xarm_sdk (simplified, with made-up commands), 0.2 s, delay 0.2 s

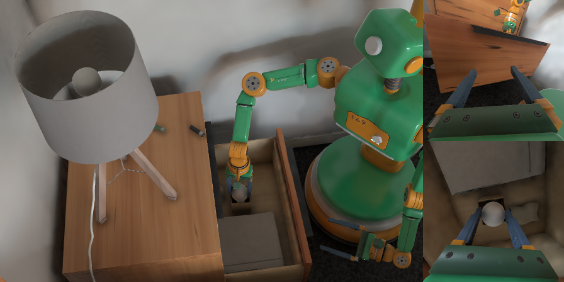R 389 -263 283, 9 6 -99, 53 -85 -1, 53. L 318 49 286, 34 -94 -7, -89 -35 29, 80. Camera 976 313 1826, -36 -42 -83, -68 73 -7
right.set_servo_cartesian([388.6, -262.5, 283.1, -179.7, -6.5, 31.8])
right.set_gripper_position(568)
left.set_servo_cartesian([317.9, 49.1, 286.2, 103.7, -72.4, 6.9])
left.set_gripper_position(850)

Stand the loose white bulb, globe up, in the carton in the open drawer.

right.set_servo_cartesian([389.3, -262.9, 273.3, -179.8, -6.6, 31.8])
right.set_gripper_position(519)
left.set_servo_cartesian([317.9, 49.1, 286.4, 103.4, -72.5, 7.2])
